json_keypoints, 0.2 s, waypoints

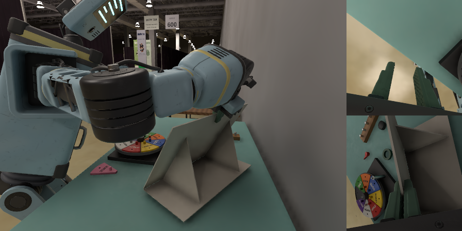R 512 -353 257, 23 57 -79, 30 -81 -50, 3. L 364 301 163, -1 -1 -100, -19 -98 1, 32. Base. Camera 135 -846 433, 39 88 -27, 92 -40 0
{"right": {"points": [485.0, -420.7, 352.3, 508.7, -343.3, 263.0, 515.6, -361.8, 251.7]}, "left": {"points": [364.9, 302.1, 283.1, 359.1, 275.5, 163.4, 369.1, 326.1, 162.8]}, "base": [0.0, 0.0, 0.000]}

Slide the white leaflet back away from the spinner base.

{"right": {"points": [486.3, -429.0, 353.3, 503.6, -350.8, 263.4, 511.1, -366.7, 253.3]}, "left": {"points": [364.3, 301.7, 283.2, 358.5, 275.1, 163.5, 368.6, 325.7, 162.9]}, "base": [0.1, 0.1, 0.000]}
